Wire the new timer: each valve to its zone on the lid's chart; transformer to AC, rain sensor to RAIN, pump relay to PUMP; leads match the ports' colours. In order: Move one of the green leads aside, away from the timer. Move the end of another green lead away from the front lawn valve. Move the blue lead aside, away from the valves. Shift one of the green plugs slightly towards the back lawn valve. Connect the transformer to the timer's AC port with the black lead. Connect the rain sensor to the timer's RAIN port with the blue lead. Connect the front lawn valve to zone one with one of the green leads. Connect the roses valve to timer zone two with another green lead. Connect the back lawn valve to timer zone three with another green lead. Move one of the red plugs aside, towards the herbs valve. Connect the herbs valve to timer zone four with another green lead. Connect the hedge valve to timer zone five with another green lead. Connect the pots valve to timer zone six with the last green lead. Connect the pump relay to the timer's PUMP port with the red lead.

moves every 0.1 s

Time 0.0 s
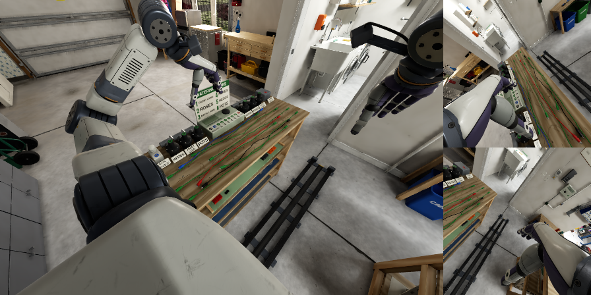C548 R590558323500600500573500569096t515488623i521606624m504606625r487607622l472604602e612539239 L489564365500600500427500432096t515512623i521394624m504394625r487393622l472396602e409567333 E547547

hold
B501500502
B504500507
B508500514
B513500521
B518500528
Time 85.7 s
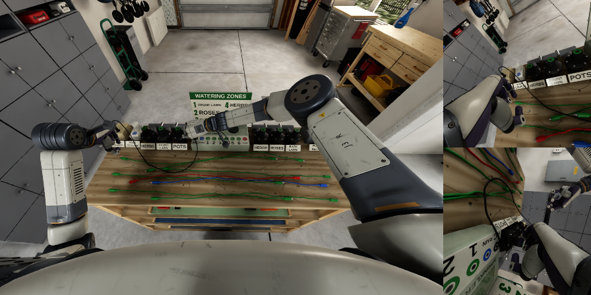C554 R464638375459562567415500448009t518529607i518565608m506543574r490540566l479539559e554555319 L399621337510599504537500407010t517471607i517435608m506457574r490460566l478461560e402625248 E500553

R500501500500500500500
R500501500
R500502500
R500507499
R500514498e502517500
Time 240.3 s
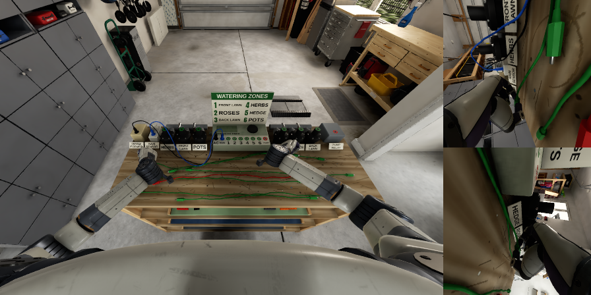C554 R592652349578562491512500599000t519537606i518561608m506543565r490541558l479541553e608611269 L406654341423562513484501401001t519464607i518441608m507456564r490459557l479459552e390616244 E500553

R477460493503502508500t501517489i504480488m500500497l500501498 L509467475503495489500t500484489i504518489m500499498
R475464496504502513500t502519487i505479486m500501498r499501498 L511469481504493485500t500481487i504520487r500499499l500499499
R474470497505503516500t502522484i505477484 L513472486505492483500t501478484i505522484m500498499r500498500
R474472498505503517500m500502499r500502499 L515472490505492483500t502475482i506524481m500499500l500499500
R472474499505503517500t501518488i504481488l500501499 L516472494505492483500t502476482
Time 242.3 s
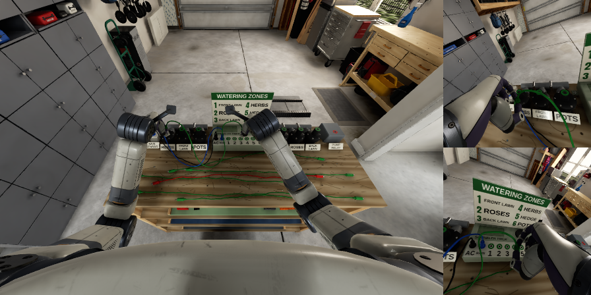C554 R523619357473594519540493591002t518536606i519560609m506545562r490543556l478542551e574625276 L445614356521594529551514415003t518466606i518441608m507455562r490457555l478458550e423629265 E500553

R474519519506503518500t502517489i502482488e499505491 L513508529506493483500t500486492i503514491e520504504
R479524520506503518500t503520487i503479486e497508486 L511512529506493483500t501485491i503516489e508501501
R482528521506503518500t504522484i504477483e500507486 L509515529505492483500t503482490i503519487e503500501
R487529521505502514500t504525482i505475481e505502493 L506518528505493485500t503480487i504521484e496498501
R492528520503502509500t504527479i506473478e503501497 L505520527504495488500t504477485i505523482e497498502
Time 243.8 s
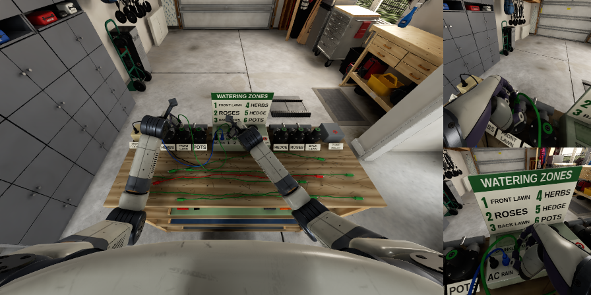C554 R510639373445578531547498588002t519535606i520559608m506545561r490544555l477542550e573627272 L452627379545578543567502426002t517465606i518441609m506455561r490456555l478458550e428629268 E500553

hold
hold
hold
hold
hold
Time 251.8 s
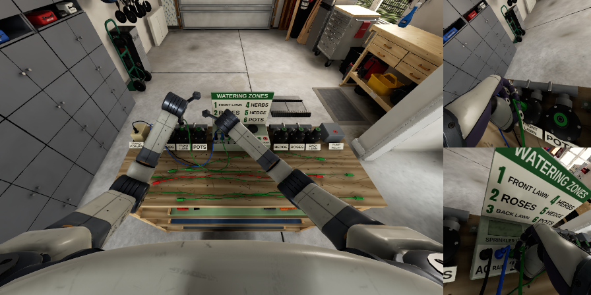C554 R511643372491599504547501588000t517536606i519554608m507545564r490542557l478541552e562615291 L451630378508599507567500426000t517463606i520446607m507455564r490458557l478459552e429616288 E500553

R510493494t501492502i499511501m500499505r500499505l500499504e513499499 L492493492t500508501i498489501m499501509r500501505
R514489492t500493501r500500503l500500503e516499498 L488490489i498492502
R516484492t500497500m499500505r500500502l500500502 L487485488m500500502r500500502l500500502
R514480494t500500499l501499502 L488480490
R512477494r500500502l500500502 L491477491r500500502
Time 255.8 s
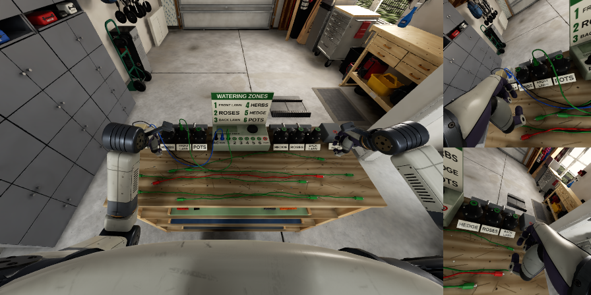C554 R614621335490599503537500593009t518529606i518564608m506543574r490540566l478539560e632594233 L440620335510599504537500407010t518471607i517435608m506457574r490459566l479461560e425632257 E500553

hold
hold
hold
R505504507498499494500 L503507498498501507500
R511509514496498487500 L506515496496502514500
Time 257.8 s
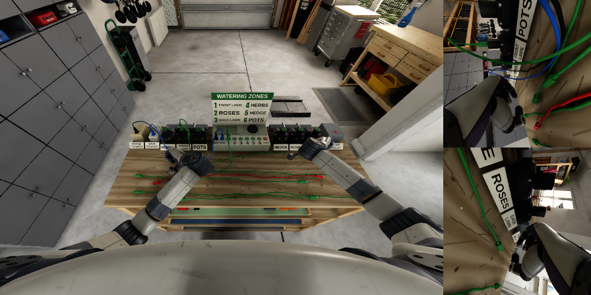C554 R629651349576562481523501597009t518529606i518564608m506543574r490540566l478539560e620605259 L441650332424562482524500403010t518471607i517435608m506457574r490459566l479461560e429633257 E500553

hold
hold
hold
R500507500 L500508500
R500514499501499499500 L500516500
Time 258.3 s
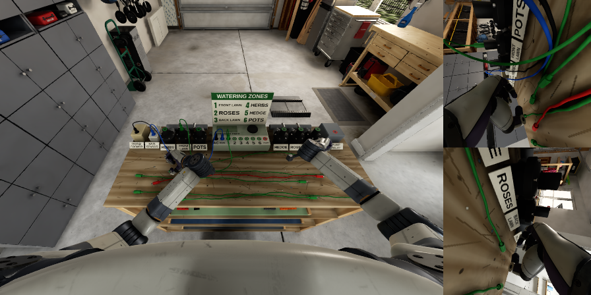C554 R629653349576562482523501597009t518529606i518564608m506543574r490540566l478539560e619606259 L441653332423562482523500403010t518471607i517435608m506457574r490459566l479461560e429633257 E500553

R500518499 L501520500
R500517499 L500519500
R500514500 L500515500
R500512500 L500512500
R500509500 L500510500
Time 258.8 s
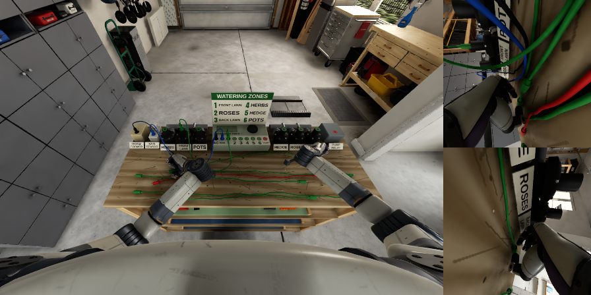C554 R629661349577561483522500598009t518529606i518564608m506543574r490540566l478539560e617609259 L441661332423562482523500403010t518471607i517435608m506457574r490459566l479461560e430634254 E500553

R500508500t500505500i500495500 L500508500t500495500i501506500
R500507500 L500506499
R500506500i500495500 L500506500i501506500
Ri501495500 Li501506499
Ri501494500 Lt501498500
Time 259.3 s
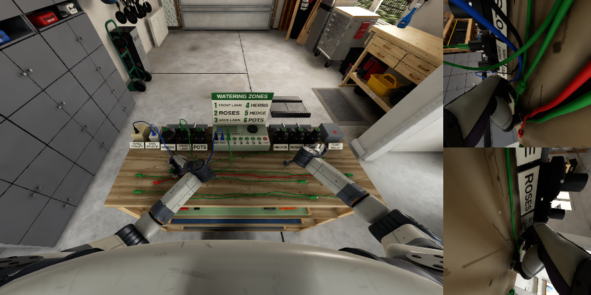C553 R629662349577561483522499598003t517534606i518561608m506543574r490540566l478539560e616610259 L442662333423562482523501403004t517467607i518440608m506457574r490459566l479461560e431634255 E500553

Rt501502500 Lt501498498i501505497l500500499
Rt501509495i502489494m500500499r500500499l501500499 Lt502486491i503516490m500500497r500500497l500500498
Rt503520487i505480485m500500497r500500497l501500497 Lt504476484i506524482l501500497
Rt505527480i507474478 Lt504473481i506527479m500500497r500500497
Rm500500497r500500497l501500497 Lt505473481m500500497r500500497l501499497
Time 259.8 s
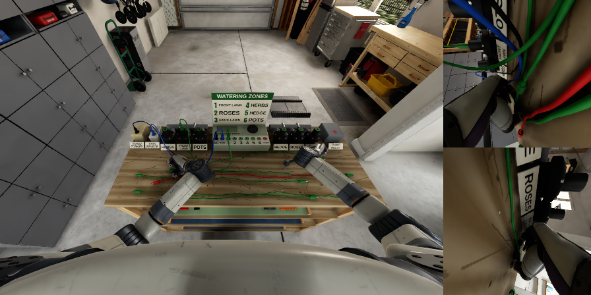C553 R629662349577561483522499598001t517535606i518560608m506543572r490540563l479539557e616610259 L441662333424562482523501403001t517465606i518440607m506457571r490459563l479461557e431634255 E500553

Rt505528479i507472477m500500497r500500497l501500497 Lt505473480m500500497r500500497
Rm500500497 L501505499i507528478m500500497r500500497l500500498
Rm500500497r500500497l500500498 Lm500500497r500500497l500500498
R500505499m500500497r500500497l500500498 L501504499
R500498499 L501498499m500500497r500499497l500499498
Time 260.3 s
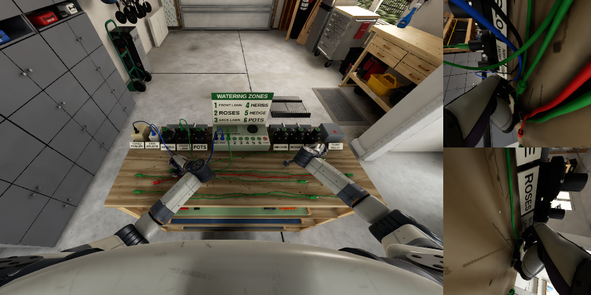C553 R629662349577561483522499598001t517536606i518561608m506543567r490540559l479539554e616610259 L442662333424562482523501403001t517464606i518440608m506457567r490460559l479460554e431634255 E500553

R500488498m500500497r500501498l500501498 L501491499
R501474495500497500500 L500480498500503498500
R501464489500494500500t502523482i506474480m500500497r500501498 L499472495501506495500t502476482i506526481m500499498r500499498l500499498e496501489
R500462477500491500500t500520486i505477484m500500497r500501497l500501498 L498467489501509493500t501480486i505523485m500500497r500499498e496503480
R501465466500490500500t499516489i504480488e535462470 L499464484501511492500t500484489i504519489m500499497r500499498l500499498e498504474
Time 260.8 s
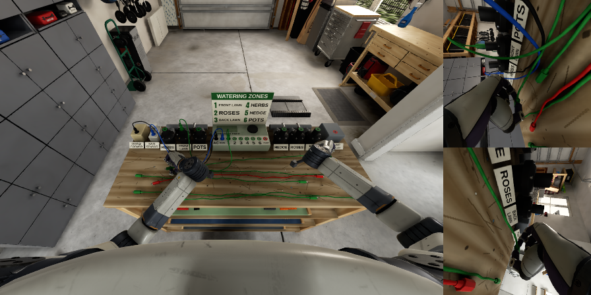C554 R629648342578561491513499599001t519536607i518560608m506543562r490541556l478541551e624602252 L441650329427568489514499401001t519465607i518441608m506456562r490458556l478459551e429635250 E500553

R503475458500490500500t500515490i504482489m500501499e535454466 L498469478501511492500t500486490i503516490l500499499e491502472
R503483455500490500500t500519487i504479486m500502500r499502500l500501500 L498476472501510492500t501482488i504518488m500498500r499499499
R502491457499491500500t501522485i505477484 L498486471501509493500t502479486i505521485r499499500
R501495462499493500500t502524482i506475481 L498492473500507494500t501483489i503518488
R500499470t502527479i506473478 L498498477t501487492i503514491r500499500
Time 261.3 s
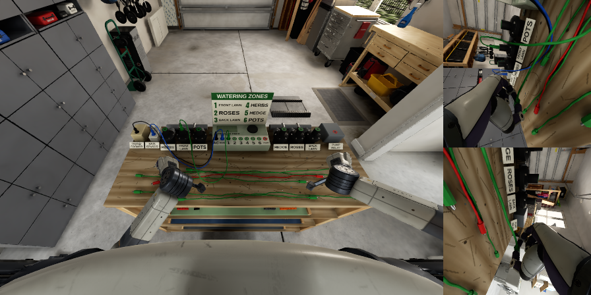C553 R630641324579561502497500600002t519535606i519559609m506545562r490543556l478542551e639578238 L441642318435576501498500400003t518466606i518441608m506454562r490457555l478458550e422635235 E500553

R501500479t503528478i507473476 L499500483
R501501488t502526480i506473478 L500501490m500501500
Rt502523484i506476482m500500499r500501499l500501499
Rt501519487i505479485m500501498r500501498
Rt500515490i503483489
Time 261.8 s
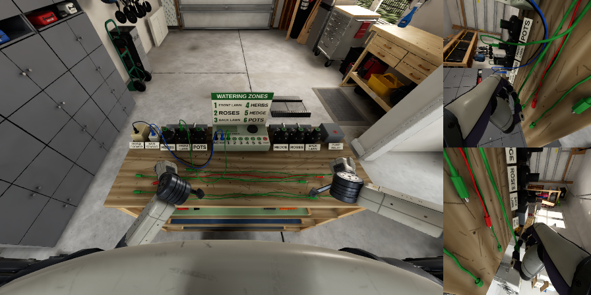C554 R630641317579561503497500600002t518535607i518559609m506546561r490544554l478543550e641571236 L441642313436577501498500400002t518466606i519442608m506455562r490457555l478458550e420634231 E500553

Rt500513491i503485490m501500500
Rm500499501r500500501
hold
hold
Rt502513494m500500501l501499501
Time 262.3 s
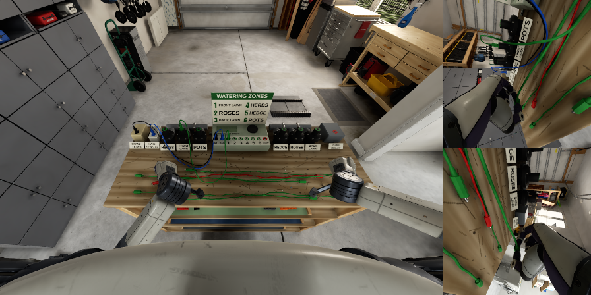C554 R630641317579561502497500600002t516535605i521559609m506545561r490544555l478543550e641572236 L441642313436577501498500400002t518466606i519442608m506455562r490457555l478458550e420634231 E500553

hold
R503500496 L502500497500501501500
R507500490 L506500492500503502500
R511500482 L511500486501504503500
R515500475500501500500 L515499480501505504500
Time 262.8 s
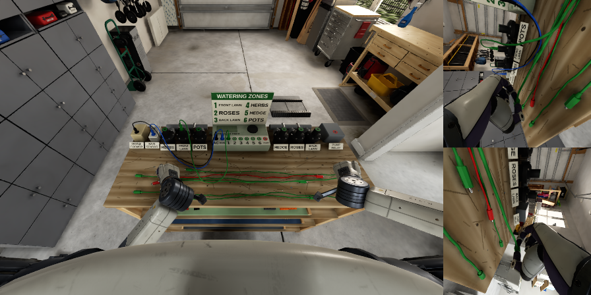C554 R633641312579561502497500600002t516535605i521559609m506545562r490544555l478542550e642565236 L444642309433574504494500400002t518466606i519442608m506455562r490457555l478458550e420634228 E500553

R517500472 L517499478501506505500
R518500473500501500500 L517500478500507506500
R515500476 L515501481500506505500e508500481
R512500481500501500500 L513501485500504504500e511500479
R508500487t504513494 L509500490500503502500e508500486
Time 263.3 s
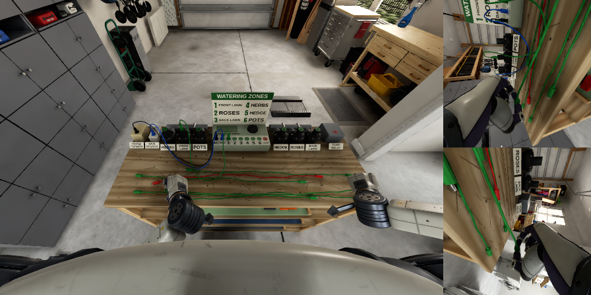C554 R640641301579561502498500600002t516535605i521559609m506545562r490544555l478542550e643547239 L451641300429569511485500401002t518466606i519442608m506455562r490457555l478458550e423634220 E500553

R505500494 L504500495
hold
hold
hold
hold
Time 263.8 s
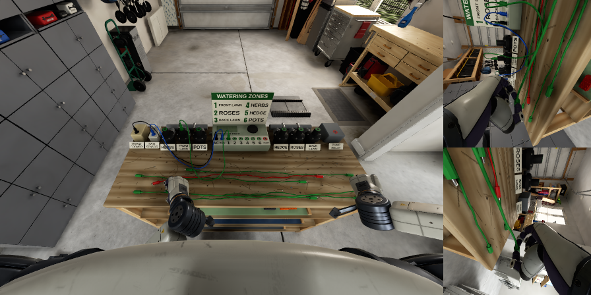C554 R641641299579561501499500600002t518535606i521559609m506545562r490544555l478542550e642545240 L452641299428569512483500401002t518466606i519442608m506455562r490457555l478458550e423634218 E500553

R500500499
hold
hold
hold
hold
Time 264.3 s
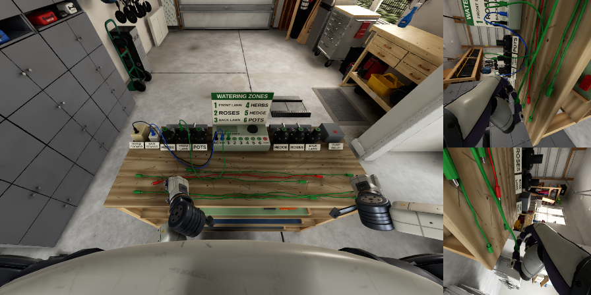C554 R641641299579561501499500600002t518535606i521559609m506545562r490544555l478542550e642545240 L452641299428568512483500401002t518466606i519442608m506455562r490457555l478458550e423634218 E500553

hold
R500490505 L500494502
R498479512 L500489505
R494469520t503515492i501484489 L500485509500499498500e514505507
R489466525500500501500t503513493i501485490 L500483512500499495500e518506509
